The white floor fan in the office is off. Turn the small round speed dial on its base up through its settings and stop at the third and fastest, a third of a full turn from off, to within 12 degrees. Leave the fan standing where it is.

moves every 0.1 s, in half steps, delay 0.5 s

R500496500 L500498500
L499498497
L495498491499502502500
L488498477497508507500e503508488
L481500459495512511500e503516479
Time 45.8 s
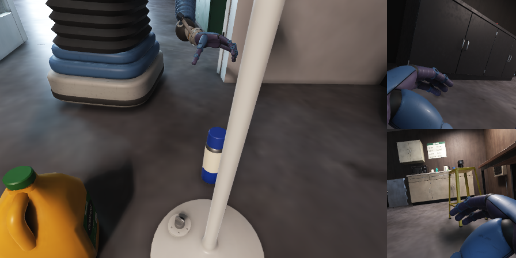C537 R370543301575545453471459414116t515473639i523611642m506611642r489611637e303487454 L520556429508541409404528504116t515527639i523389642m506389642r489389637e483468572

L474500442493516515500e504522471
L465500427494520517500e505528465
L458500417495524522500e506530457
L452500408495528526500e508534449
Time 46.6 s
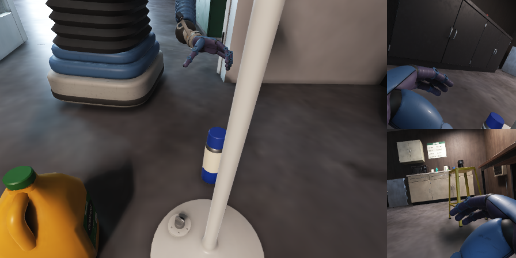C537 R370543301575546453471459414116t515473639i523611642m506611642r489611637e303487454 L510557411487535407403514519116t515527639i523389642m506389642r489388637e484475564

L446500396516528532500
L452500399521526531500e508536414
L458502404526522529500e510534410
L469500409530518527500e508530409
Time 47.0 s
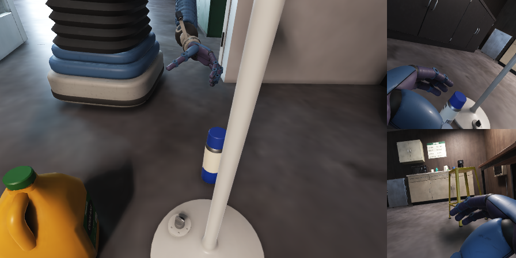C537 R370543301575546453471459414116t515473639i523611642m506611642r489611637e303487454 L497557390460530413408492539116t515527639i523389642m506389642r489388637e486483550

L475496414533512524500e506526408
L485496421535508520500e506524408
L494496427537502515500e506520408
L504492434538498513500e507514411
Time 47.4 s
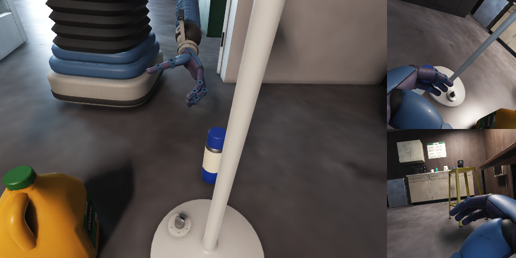C537 R370544301575546453471459414116t515473639i523611642m506611642r489611637e303487454 L485558369438529427422465552116t515527639i523389642m506389642r489388637e488490533

L510488439537494510500e508510416
L515488448534492507500e508508420
L518488455531488503500e506506428
L522484462530488502500e507502435
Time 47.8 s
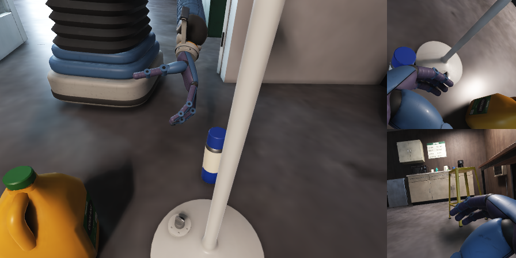C537 R370543301575546453471459414116t515473639i523611642m506611642r489611637e303487454 L481559352429535438432441545116t515527639i523389642m506389642r489388637e490495514

L521482468526488501500e507500442
L519484473521488498500e504500452
L515486481516490499500e502500461
L513488486512492499500e502500470
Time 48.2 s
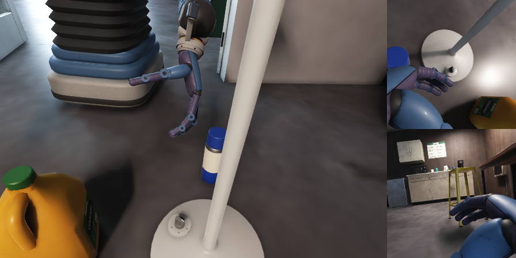C537 R370543301575546453471459414116t515473639i523611642m506611642r489611637e303487454 L484558341431545444434429524116t515527639i523389642m506389642r489388637e491496498

L509490491507494499500
hold
hold
hold
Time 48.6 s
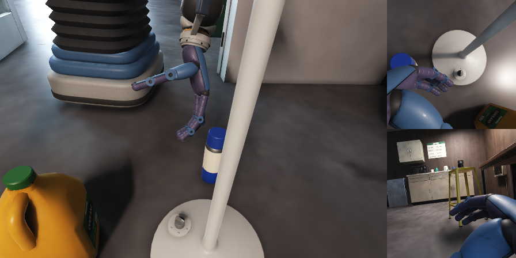C537 R370543301575546453471459414116t515473639i523611642m506611642r489611637e303487454 L488556335435554446433426506116t515527639i523389642m506389642r489388637e492497488

hold
hold
L499494502
L499492502
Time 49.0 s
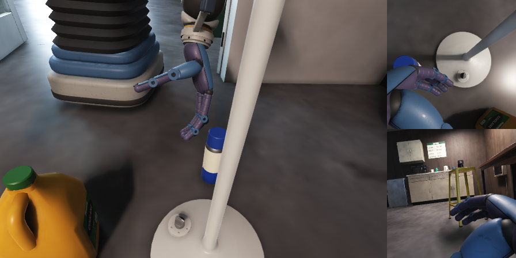C537 R370543301575546453471459414116t515473639i523611642m506611642r489611637e303487454 L490555334437556446433426502116t515527639i523389642m506389642r489388637e492497486

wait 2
L500494496503496493500t500499500i500501500m500501500r500501500e516496490
L498494490509490484500t500497501i500504500m500504500r500504500e523494479
L494492480517480473500t500494502i500508500m500508500r500508500e496498461
L490492474522472462500t500491502i500510500m500510500r500510500e485500441
L488488468524470456500t500490501i500510500m500511500r500510500e489496423
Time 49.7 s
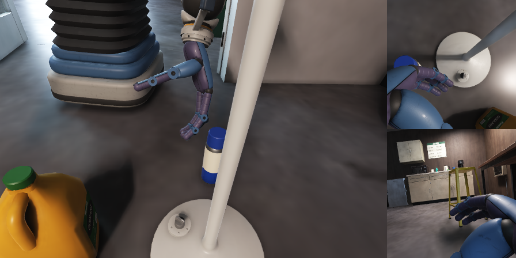C537 R370543301575546453471459414116t515473639i523611642m506611642r489611637e303487454 L489555334437556446433426502116t515527639i523389642m506389642r489388637e492497486

L491490467524468456500t500491503i500510500m500510500r500510500e474494411
L487490466524468456500t500490501i500510500m500511500r500511500e476488399
L486492467524470458500t500489500i500511500m500511500r500511500e485480392
L495492473520476465500t500488500i500511500m500511500r500511500e484482409
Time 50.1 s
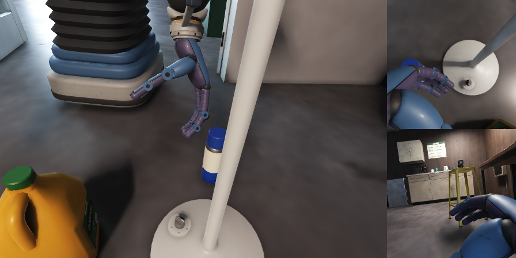C537 R370543301575546453471459414116t515473639i523611642m506611642r489611637e303487454 L489555330456572446421440485109t515521641i523397642m506397642r490396637e493496479

L496494480513484477500t499496499i500505500m500505500r500505500e476488436
L497496492508492488500t499497500i500504500m500504500r500504500
Lt500497498
Lt501501500m500501500
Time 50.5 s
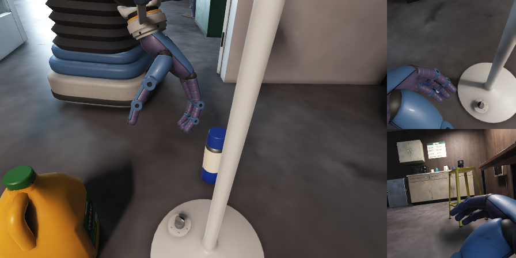C537 R370543301575546453471459414116t515473639i523611642m506611642r489611637e303487454 L489554324493589454414472458081t515507643i523410642m506411642r490410637e490493460

Lt501491502i500509499m500505499
Lt500498500i500501500m500501500
Lt500499498
L500496500t500503499i500498500m500499500
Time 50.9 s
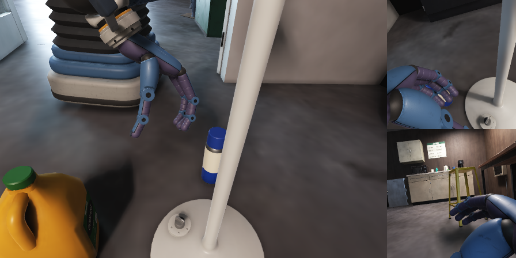C537 R370543301575545453471459414116t515473639i523611642m506611642r489611637e303487454 L490554322506592460415484450070t514502643i523417642m506418642r490417637e487492451

L500498500t500500499i500498500m500499500
Lt500499500m500499500
hold
hold
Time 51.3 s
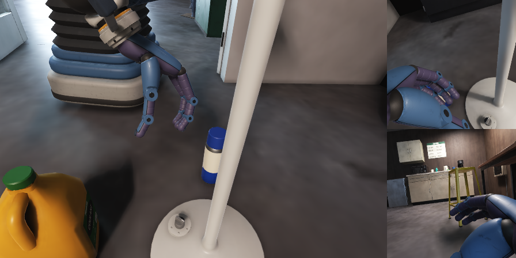C537 R370543301575545453471459414116t515473639i523611642m506611642r489611637e303487454 L490554322506592460415484451064t515499643i523420642m506420642r490417637e487492451

R499498502 L501498503
R500508504e500506496 L500508504e501508498
R499522506e495520496 L502522505e500522500
R499538506e491538496 L501538507e500540500
R500548504502500501500e491548496 L500546504502500501500e500550500
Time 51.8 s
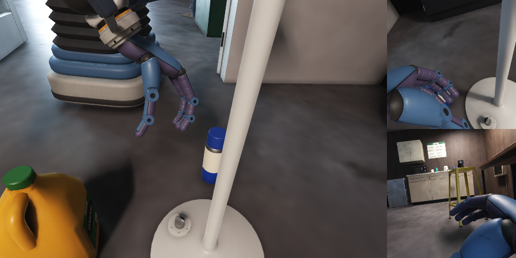C537 R370543301575545453471459414116t515473639i523611642m506611642r489611637e303487454 L490554321506592460415484451066t515499643i523418642m506418642r490417637e487492451

R501554503e494550493 L500554504e497554497
R499550502500500500500e494550493 L499548502e496552498
R499542502e494550495 L499542502e498552499
R499538502e491550496 L499538502e501552498
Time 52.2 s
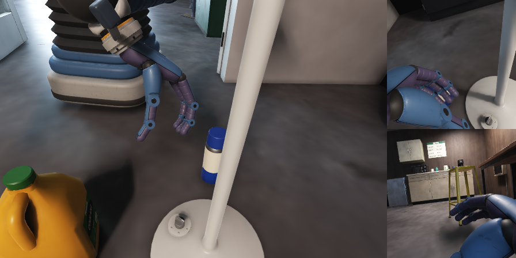C537 R370549302575546453471459414116t515473639i523611642m506611642r489612637e302491454 L490560323506592460415484450066t515499643i523418642m506418642r490417637e487496452

R500536500e491550496 L501538503e502552496
R501540503e493552497 L500538500e502552496
R502538501e493552497 L500538500e500554496
R501534498e493552497 L500538500e502554496
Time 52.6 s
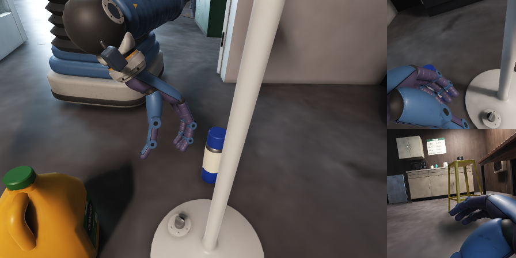C537 R370561303575546453471460413116t515473639i523611642m506611642r489611637e300501454 L490571323506592461415484450066t515499643i523418642m506418642r490417637e487508453

R498534499e491552496 L500536500e502554496
R500534500e490552498 L501534498e500554496
R499532497e491552496 L501532498e501554494
R500528496e492552494 L501528494498500499500e501554492
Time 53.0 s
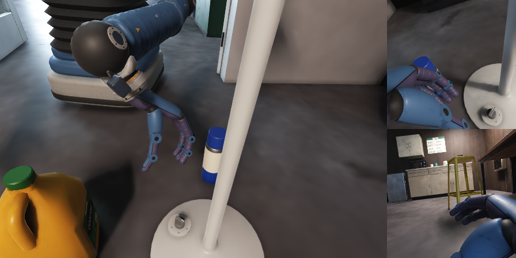C537 R370570303575546453471460413116t515473639i523611642m506611642r489611637e298512454 L490581324506592461415485450066t515499643i523418642m506418642r490417637e487519453

R500520496498500499500e489552495 L501522494e503554493
R501506494e489544495 L499510493e504546491
R499494493498500499500e493520492 L500496491498500499500
R499486493e498500490 L499490493
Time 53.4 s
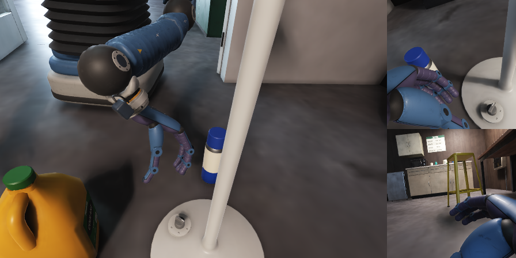C537 R370579303575546453471460413116t515473639i523611642m506611642r489612637e296523454 L490589324506592461415484450066t515499643i523418642m506418642r490417637e488531453

hold
hold
hold
hold
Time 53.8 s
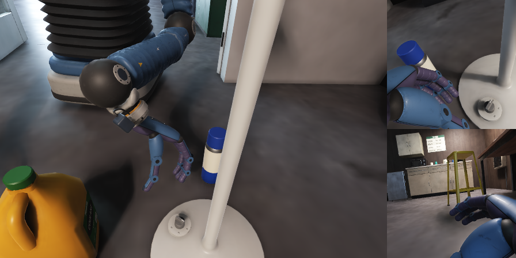C537 R370582302575546453471459413116t515473639i523611642m506611642r489611637e293532454 L490592322506592461415485450066t515499643i523418642m506418642r490417637e489540451

L509504491510500502500t500496500i500503500m500503500r500503500
L519516478520500505500t500495501i500505500m500505500r500505500
L530526463531502505500t500495501i500505500r500505500
L535534457539502507500t500495500i500505500m500505500r500505500
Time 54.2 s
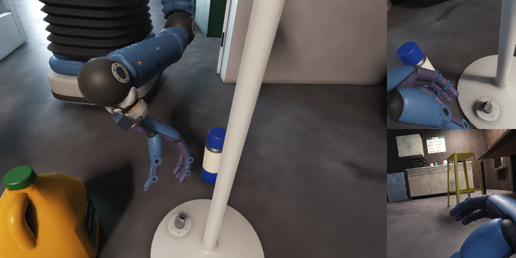C537 R370581301575546453471459414116t515473639i523611642m506611642r489612637e293531454 L490592322506592460414485451066t515499643i523418642m506418642r490417637e489539451

L534536454539502507500i500505500m500505500r500505500
L529540460535502505500t500496500i500505500m500505500r500505500
L521540474524502504500t499495500i500505500m500505500r500505500
L513536486514500502500t499495500i500505500m500505500r500505500
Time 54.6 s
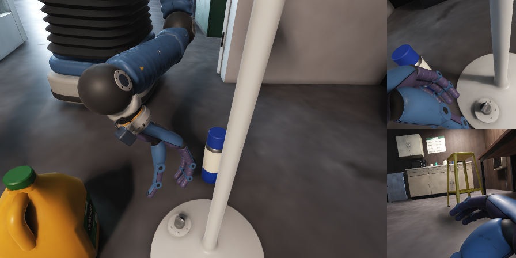C537 R370581301575546453471459414116t515473639i523611642m506611642r489612637e293531454 L493596318504596472415489449057t515494644i523423642m506423642r490422637e488537442

L506532496t499495500i500505500m500505500r500505500
L501524498t500495500i500505500m500505500r500505500
L501516503t500495500i500505500m500505500r500505500
L500508500t500495500i500505500m500505500r500505500
